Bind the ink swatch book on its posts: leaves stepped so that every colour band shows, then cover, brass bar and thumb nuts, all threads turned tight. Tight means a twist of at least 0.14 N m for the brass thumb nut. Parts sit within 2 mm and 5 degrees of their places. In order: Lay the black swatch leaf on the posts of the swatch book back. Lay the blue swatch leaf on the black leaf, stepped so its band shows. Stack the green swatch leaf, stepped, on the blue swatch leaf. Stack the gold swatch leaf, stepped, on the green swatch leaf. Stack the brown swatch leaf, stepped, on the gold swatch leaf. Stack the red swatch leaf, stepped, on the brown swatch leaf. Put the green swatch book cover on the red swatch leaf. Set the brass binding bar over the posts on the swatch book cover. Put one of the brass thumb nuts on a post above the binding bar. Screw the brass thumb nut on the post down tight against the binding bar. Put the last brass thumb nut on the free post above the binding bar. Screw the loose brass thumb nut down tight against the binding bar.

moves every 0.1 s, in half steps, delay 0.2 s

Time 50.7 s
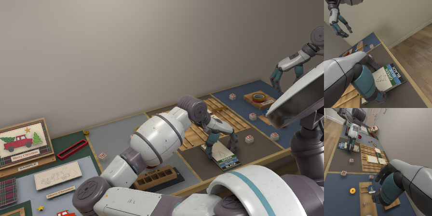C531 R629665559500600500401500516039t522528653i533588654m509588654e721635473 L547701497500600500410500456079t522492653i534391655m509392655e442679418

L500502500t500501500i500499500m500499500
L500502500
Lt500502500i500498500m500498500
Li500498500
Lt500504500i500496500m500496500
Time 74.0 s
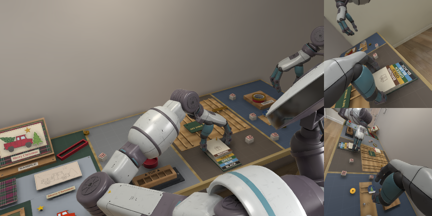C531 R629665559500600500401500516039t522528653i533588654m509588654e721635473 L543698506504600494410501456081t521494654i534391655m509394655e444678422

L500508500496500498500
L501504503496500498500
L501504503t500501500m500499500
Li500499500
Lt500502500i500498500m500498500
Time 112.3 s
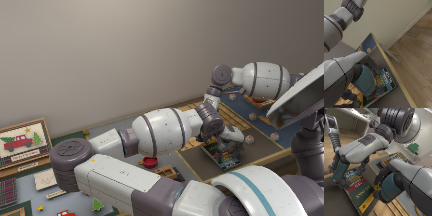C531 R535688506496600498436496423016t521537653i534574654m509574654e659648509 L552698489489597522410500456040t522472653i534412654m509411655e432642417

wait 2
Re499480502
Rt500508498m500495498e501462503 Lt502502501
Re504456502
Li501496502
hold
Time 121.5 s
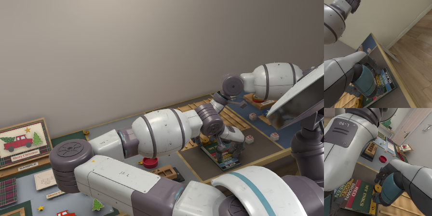C531 R534694509500600500404500472035t521529653i534584655m509584655e669635507 L552698489490597522410501456040t522472653i534412654m509411655e432642417

Lt501501501
R499510502 Li500498501
R491492516t504501500
R481476527e482486505
R461484522t499502499
R448508507t497502500
R465520499
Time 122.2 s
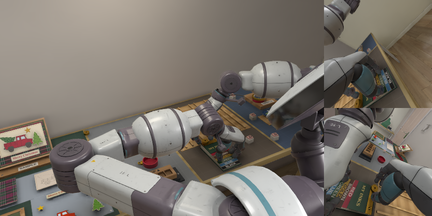C531 R532691512499600499404499472034t524530654i534584655m509584655e667634507 L552698489490597522410500456040t521472653i533412655m509411655e432642417

R495512497t499501500 Lt501502500
R516506499
R525504498 Li501499500
R525504494t502499500
R524502487
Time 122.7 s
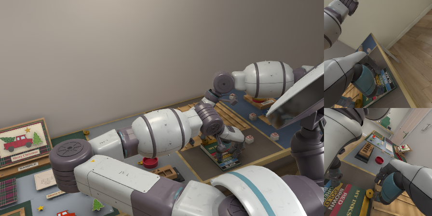C531 R526692512499600499404499472031t520533653i534584655m509584655e662635509 L552698489490597522410501456040t521472653i533412655m509411655e432642417

R519502482t504499500e520492494 Li501498501
R514502480t505501500
R506502478
R499502478t504503500
R494502480 Li501497501
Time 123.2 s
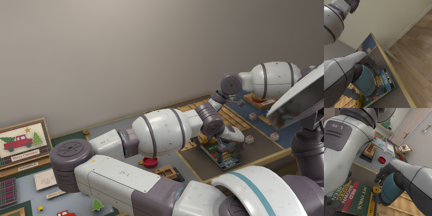C531 R532693508499600499404499472035t520529653i534584655m509584655e668634507 L552698489490597522410501456040t521473653i534412654m509411655e432642417

R491500481t501504499
R500490485
R512482497t498500500
R513496524
R508516545e503506499
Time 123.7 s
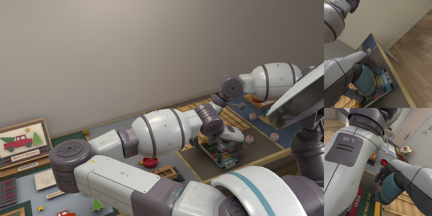C531 R532692502499600499404499472031t524533653i534584655m509584655e669633507 L552698489490597522410501456040t522472653i534412655m509411655e432642417

R504520539t499500500
R501510518t499500500
R500504504 Lt500501501
Li500496500
hold
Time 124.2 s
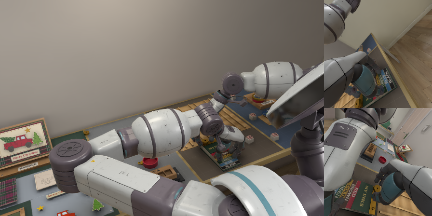C531 R534693509499600499404499472032t522532653i534584655m509584655e670634506 L552698489490597522410501456040t522473653i534412655m509411655e432642417

hold
R492490518501498498500
R480482528 Lt501503501
R460494521 Li501497501
R448516507 Lt501503500
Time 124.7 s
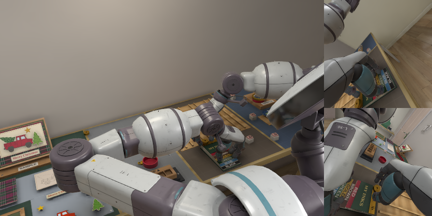C531 R534692510499600499404499471032t522532653i534584655m509584655e669634507 L552698489489597522410500456040t521472654i533411654m509411655e432642417

R467520500
R496512498e497496501
R517504497
R523502497
R525504494 Li501498502
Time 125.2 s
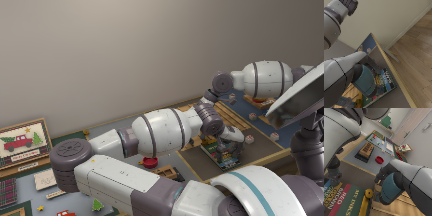C531 R526692512500600499404500471032t520532653i534584655m509584655e661634509 L552698489490597522410500456040t521472653i534411654m509411655e432642417

R523504489t503499500
R516502483t504499500
R511502481t504500500 Li501496501
R507502481t504502500
R501502478
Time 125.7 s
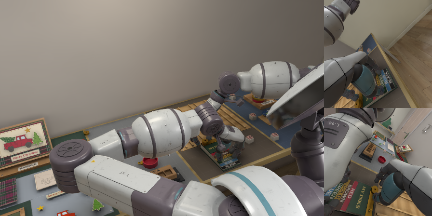C531 R532693509500600500404500471034t520530653i534584655m509584655e667634507 L552698489490597522410501456040t521473653i534413655m509411655e431643417

R494502480t502503500e500490500
R490500482t499501500 Li501495500
R500490487
R512482499t498500500
R507484538
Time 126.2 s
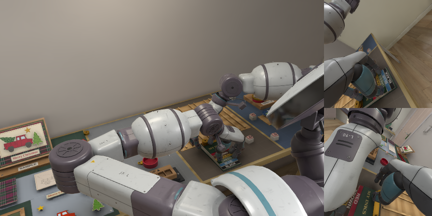C531 R532692503500600500404500471032t524532653i534584655m509584655e668633507 L552698489490597522410501456040t521473653i534412655m509411655e431642417

R489496572e477504507
R464512558
R448522522
R467520500
R495512496 Lt501502501
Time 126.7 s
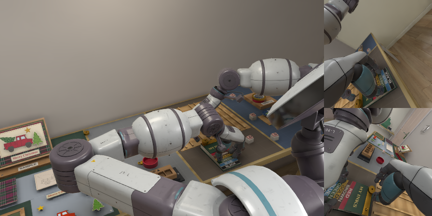C531 R530690512500600499404499471032t522532653i534584655m509584655e665633508 L552698489490597522410500456041t521473653i534412654m509411655e432642417

R517506497
R523504497
R525504494
R523504489
R518502484t504499500e520492494
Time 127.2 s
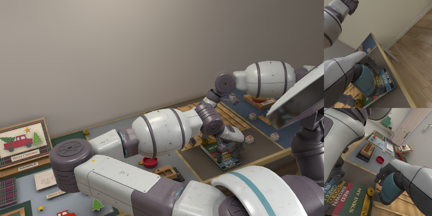C531 R528692512500600500404500471031t519533653i534584655m509584655e663635508 L552698489489597522410500456040t521472653i534411654m509411655e432642417

R514502480
R506502478t504501500
R501502478 Li501496501
R494502480t501502500
R492500483t499501500
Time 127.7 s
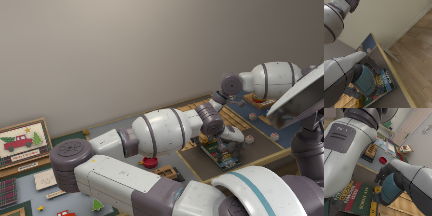C531 R533693507500600500404500471034t522530653i534584655m509584655e668634507 L552698489489597522410500456040t521472653i534411654m509411655e432642417

R500490487t498501500
R510480498 Li501497502
R505484537t499500500e503494499
R489498572e480500506 Lt501503500
R464514558
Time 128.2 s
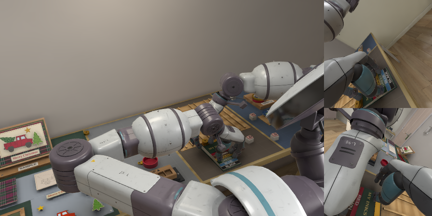C531 R533690503500600500404500471032t522532653i534584655m509584655e669633507 L552698489490597522410500456040t521472654i534411655m509411655e432642417

R450522523
R467518500 Li501495501
R495510496 Lt500501500i501495500
R517506497 Li501495500
R525506498
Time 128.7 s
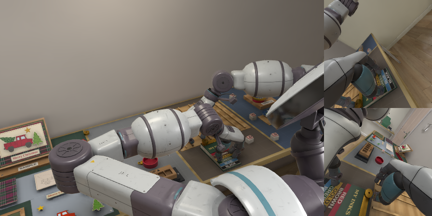C531 R525692512500600499404500471032t521532653i534584655m509584655e661634509 L552698489491597522410502456041t522473653i534412655m509411655e431642417

R525504494
R523504489t503499500
R516502483t504499500e520492494
R513502482
R507502479t504501500
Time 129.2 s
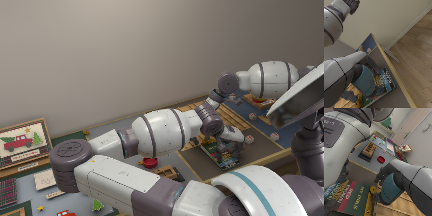C531 R531692510500600500404500471033t519531653i534584655m509584655e666635508 L552698489490597522410501456041t521473653i534412654m509411655e432642417

R501504478t503502500 Lt500500501
R494502480t501502500
R490500482t498501500
R500490487
R512482497
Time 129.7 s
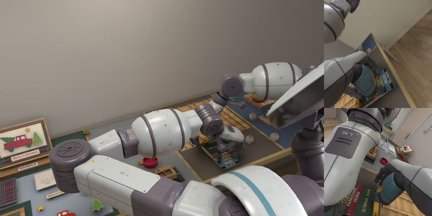C531 R532693504500600500404500471033t524531653i534584655m509584655e668634507 L552698489490597522410501456041t521473653i534411655m509411655e432642417

R516494523 Lt500501500
R510516544e503506499
R504520539 Li501497501
R500510520
hold
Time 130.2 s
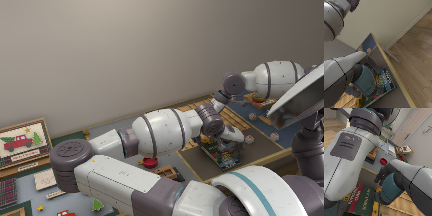C531 R534691507500600500404500471032t522532653i534584655m509584655e670633506 L552698489490597522410500456041t521473653i534411655m509411655e432642417

hold
R489494524 Lt501501500
R476488542
R458498534
R448516512e449500514
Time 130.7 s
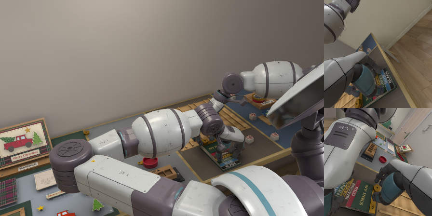C531 R534692510500600499404500471032t522531653i534584655m509584655e669634507 L552698489490597522410501456041t521473653i534411655m509411655e432642417

R468518498 Lt501500500
R495512496
R516506499
R524504500 Li501498500
R524502496
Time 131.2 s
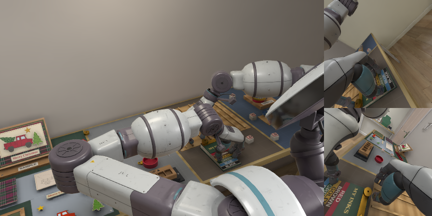C531 R526693514500600499404500471032t521532653i534584655m509584655e661634509 L552698489490597522410501456041t521472653i534411655m509411655e431642417

R522502490
R516500485 Li500498501
R512502484
R507502481
R501502478
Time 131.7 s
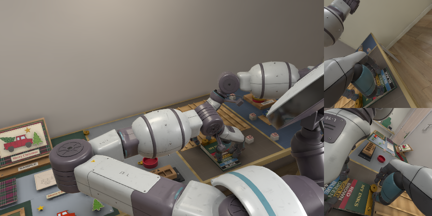C531 R532693511500600500404500471032t521532653i534584655m509584655e667635507 L552698489490597522410501456041t521473653i534411654m509411655e432642417

R494502480e497490501
R491500481 Li501498501
R500490487t501503500
R510480498 Lt501499501
R505484537
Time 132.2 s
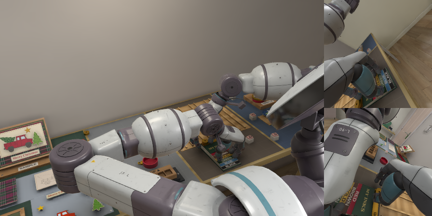C531 R532693505500600500404500471035t521529654i534584655m509584655e668633507 L552698489490597522410501456041t521473653i533411655m509411655e432642417

R489498572e477504507
R464514558
R450522523t500499500 Lt502500500
R467520500
R495512496
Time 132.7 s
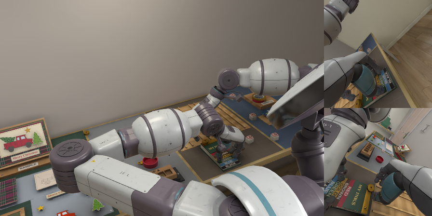C531 R530691514500600499404499471032t522532653i534584655m509584655e665634508 L552698489490597522410500456041t521473654i534412655m509411655e432642417

R514504498 Lt501500500
R522502499
R524502496 Li501499500
R522502490
R516502485e520492494
